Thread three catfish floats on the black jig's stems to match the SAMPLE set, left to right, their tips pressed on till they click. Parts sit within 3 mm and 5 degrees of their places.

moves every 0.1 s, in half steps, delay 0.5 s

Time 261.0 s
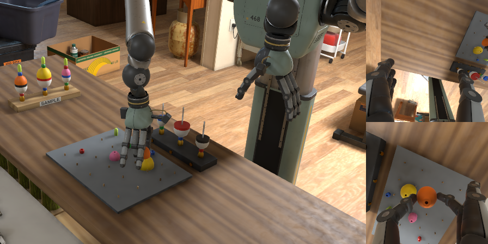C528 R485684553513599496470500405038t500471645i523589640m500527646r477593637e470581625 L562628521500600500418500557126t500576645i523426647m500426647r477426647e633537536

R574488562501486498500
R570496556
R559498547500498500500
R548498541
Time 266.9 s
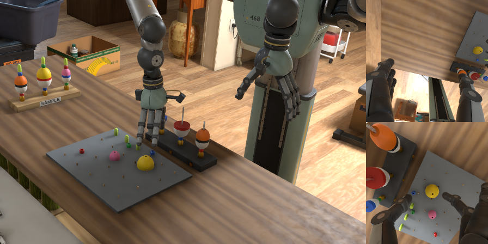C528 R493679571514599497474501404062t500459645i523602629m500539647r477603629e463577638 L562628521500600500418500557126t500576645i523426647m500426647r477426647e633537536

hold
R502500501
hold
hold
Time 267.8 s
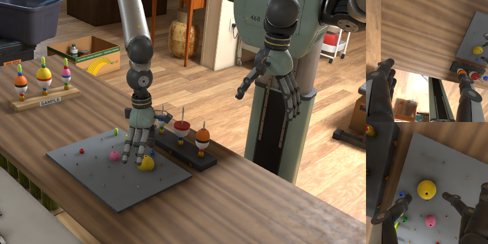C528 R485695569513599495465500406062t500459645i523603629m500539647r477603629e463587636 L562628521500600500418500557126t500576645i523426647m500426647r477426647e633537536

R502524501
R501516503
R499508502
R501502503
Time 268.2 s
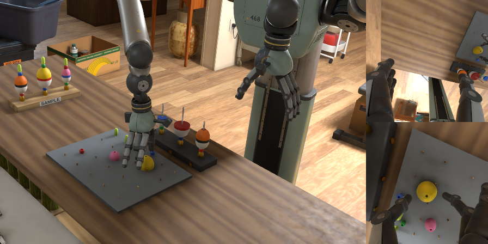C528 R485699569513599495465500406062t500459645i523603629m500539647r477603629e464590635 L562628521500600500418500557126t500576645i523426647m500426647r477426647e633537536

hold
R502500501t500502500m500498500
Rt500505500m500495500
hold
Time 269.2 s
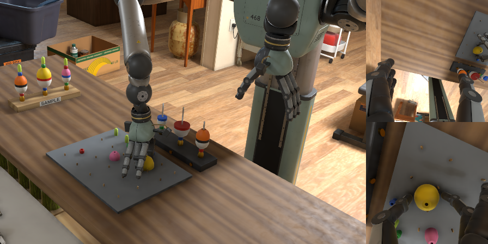C528 R485706569513599495465500406058t500461645i523603629m500537647r477603629e465593633 L562628521500600500418500557126t500576645i523426647m500426647r477426647e633537536

Rm500495500
Rt500503499i500499501m500496499r500499501
Rt500505498i500495505m500493498r500496504
Ri500494505r500494505
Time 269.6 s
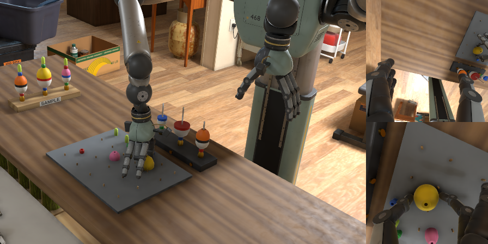C528 R485706569513599495465500406052t500463645i523603629m500532647r477603629e465593633 L562628521500600500418500557126t500576645i523426647m500426647r477426647e633537536

R501500503t500506499i500494505m500493499r500494505
Ri500494505r500495504
Ri500494505
hold
Ri500499501
R501494503
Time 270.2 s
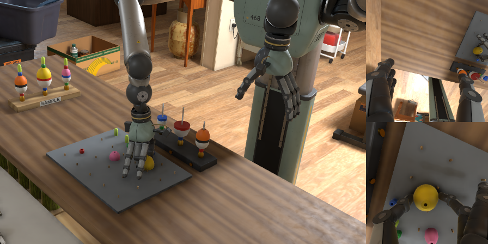C528 R485706569513599495465500406048t500464645i523598633m500530646r477597634e465593633 L562628521500600500418500557126t500576645i523426647m500426647r477426647e633537536

R501486503
R500472500
R502456501
R504436506500498500500
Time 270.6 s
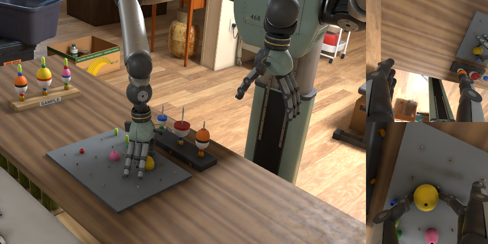C528 R485706569513599495465500406048t500464645i523592638m500531647r477593637e465593634 L562628521500600500418500557126t500576645i523426647m500426647r477426647e633537536

R507422514500494500500e492452514 Le496502500
R513412522500486500500
R518408531502480501500
R522408537503476499500
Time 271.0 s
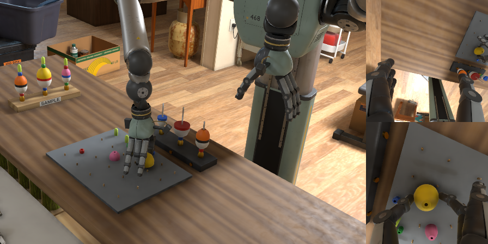C528 R485702569513599495465500406048t500465645i523593637m500531647r477593638e464592634 L562628521500600500418500557126t500576645i523426647m500426647r477426647e633537536

R522408541501474498500
R525414546500476500500e495448535
R531422553502478501500e498450533
R537448564503486499500e493472538
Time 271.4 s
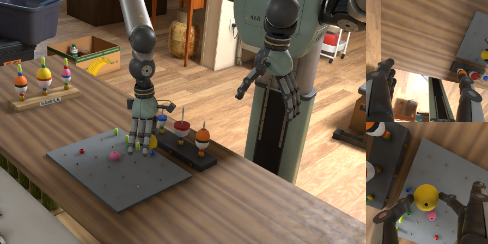C528 R487685572513599496472499404048t500465645i523593637m500531647r477593638e462582639 L562628521500600500418500557126t500576645i523426647m500426647r477426647e633537536

R541478570503494499500e488492542
R537494564e491498533
R530498550
R521498534
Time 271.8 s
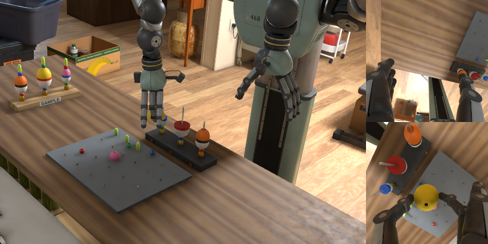C528 R492666582513599498490499401048t500465645i523593637m500531647r477593638e460570647 L562628521500600500418500557126t500576645i523426647m500426647r477426647e633537536

R515498521
R508500512
hold
hold
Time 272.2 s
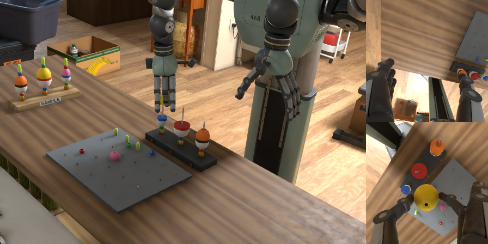C528 R500662596513599499494500400048t500465645i523593637m500531647r477593638e458566656 L562628521500600500418500557126t500576645i523426647m500426647r477426647e633537536

hold
R523502501498500499500m500492498r500501499
R548506499
R555512498
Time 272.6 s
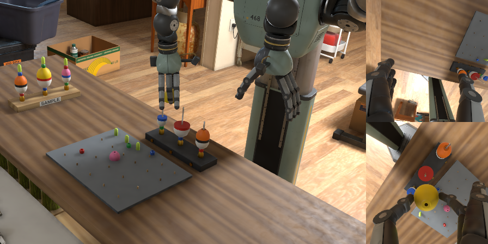C528 R502662599514599500494501400048t500465645i523593637m500531647r477593638e457567659 L562628521500600500418500557126t500576645i523426647m500426647r477426647e633537536

R546516499498500499500
R526516500
R510514502
R501514503
R501514503
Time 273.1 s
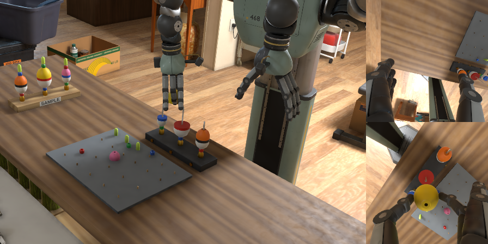C528 R507663599514599499494500400048t500465645i523593637m500531647r477591639e457567657 L562628521500600500418500557126t500576645i523426647m500426647r477426647e633537536

R501518503
R501524503e501510492
R501536503
R501544503
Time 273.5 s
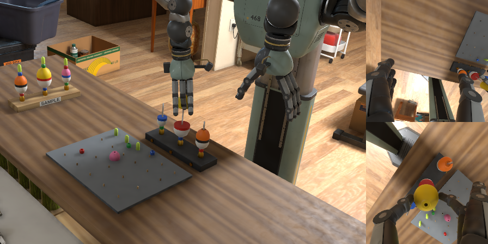C528 R513666599514599499494499400048t500465645i523593637m500530646r477590639e458570652 L562628521500600500418500557126t500576645i523426647m500426647r477426647e633537536

R501546503
R503542503
R503530503
R503518503
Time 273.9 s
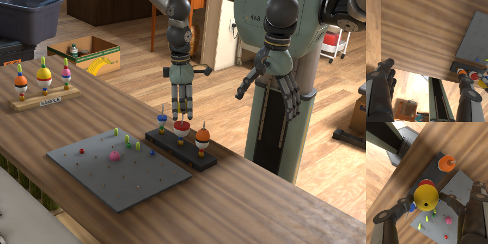C528 R513671599514599499494499400048t500465645i523593637m500531646r477590639e458572651 L562628521500600500418500557126t500576645i523426647m500426647r477426647e633537536

hold
hold
hold
Rt500502500m500496500r500502499
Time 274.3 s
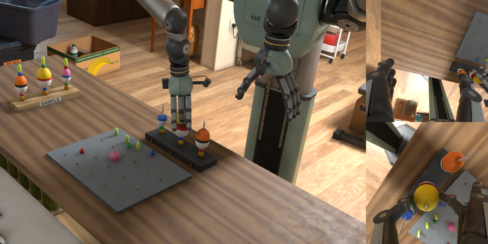C528 R513681599514599499495499400048t500465645i523593637m500531646r477590639e458578649 L562628521500600500418500557126t500576645i523426647m500426647r477426647e633537536

Rt500499500m500499500r500501500
Rm500501500
R502500501t500499500
Rt500499500m500501500
Rt500498500
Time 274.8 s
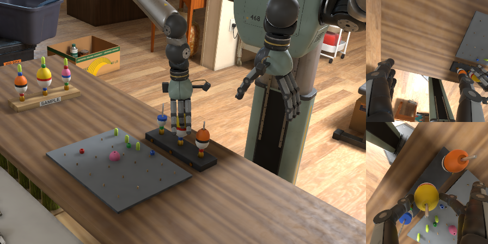C528 R513683599514599498495499400048t500465645i523593637m500531646r477590639e458580649 L562628521500600500418500557126t500576645i523426647m500426647r477426647e633537536

Rt500495500m500504500
Rt500496500
Ri500503497m500504500r500506496
Rt500499500i500506495r500509493
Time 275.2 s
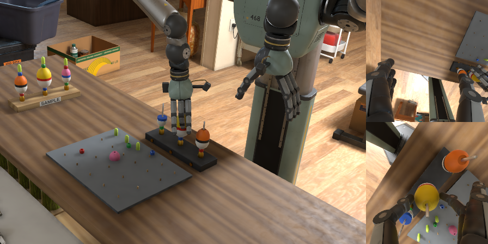C528 R513683599514599499495499400051t500464645i523593637m500533647r477590640e458580648 L562628521500600500418500557126t500576645i523426647m500426647r477426647e633537536

R501492503i500504496r500507495
R501478503i500505496
R500462500r500504497e500470504
R500444500r500504496
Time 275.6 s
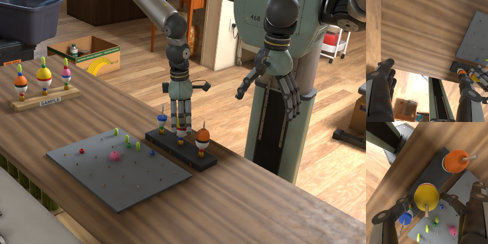C528 R513683599514599499495499400056t500461645i523593637m500536647r477589640e458580648 L562628521500600500418500557126t500576645i523426647m500426647r477426647e633537536

R491430496t500503500i500507493m500496500r500506494
R470422488t500505500m500495500
R442434477502502501500m500495500
R418466468502506501500t500505500m500495500
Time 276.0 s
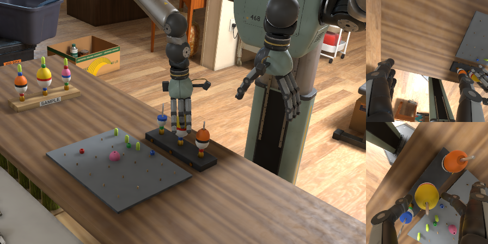C528 R513682599514599499495499400059t500460645i523594636m500537647r477595636e458579649 L562628521500600500418500557126t500576645i523426647m500426647r477426647e633537536

R405496462500510500500t500505500m500496500e497500514
R400514460500516500500t500503499i500504496m500496499e499504502
R405528462501520503500t500505499i500502499m500493498r500502499
R410542467501522503500t500501500i500505496m500499500r500505495
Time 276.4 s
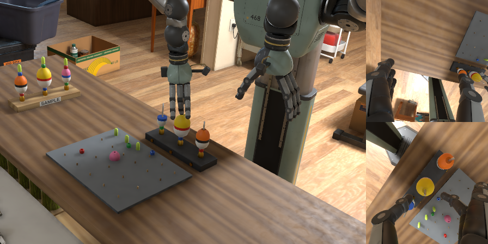C528 R510667598514599498494499400055t500462645i523597634m500535647r477597634e458570653 L562628521500600500418500557126t500576645i523426647m500426647r477426647e633537536

R418554468499522502500t500503500i500504497m500496500r500504497
R426566471499522502500t500500501i500504497m500503501r500504496
R432572475499520502500r500502498
R440572476500518500500e508540462
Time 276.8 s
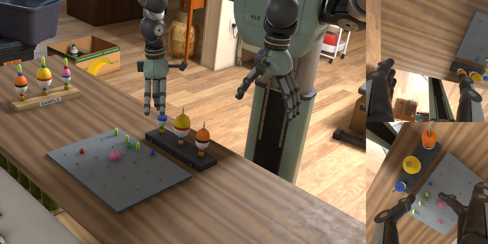C528 R490664589515599498487499401045t500467645i523598633m500530647r477598634e457568657 L562628521500600500418500557126t500576645i523426647m500426647r477426647e633537536

R454568482499514502500m500501500e510534463
R470558488499508502500
R484544496
R494528498
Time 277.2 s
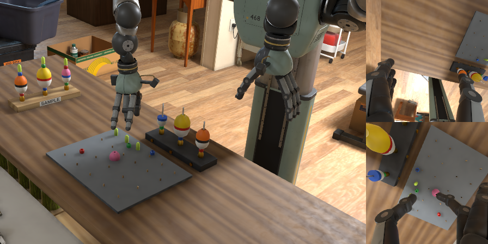C528 R474674583514599496473500404040t500469644i523601630m500527646r477601630e457575653 L562628521500600500418500557126t500576645i523426647m500426647r477426647e633537536

R500514500
hold
R502500501
hold
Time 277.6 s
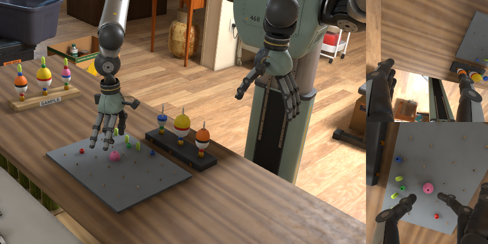C528 R461689578513599495461501408043t500469645i523602629m500529646r477602629e459583646 L562628521500600500418500557126t500576645i523426647m500426647r477426647e633537536

hold
R503510503
R505522504
R505532504
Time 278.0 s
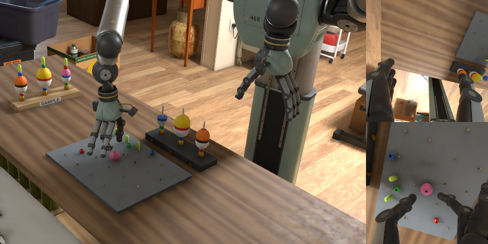C528 R460695577513599495461500408043t500469645i523603629m500529646r477602629e459586645 L562628521500600500418500557126t500576645i523426647m500426647r477426647e633537536

R504538501
R504534501
R502524501
R502514501
R502510501
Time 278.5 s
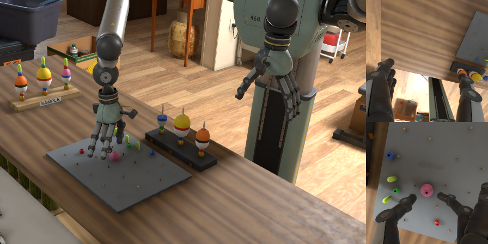C528 R460698577513599495461501408043t500469645i523603629m500529646r477602629e459587645 L562628521500600500418500557126t500576645i523426647m500426647r477426647e633537536

hold
R501500503
hold
Rt500504500m500497500
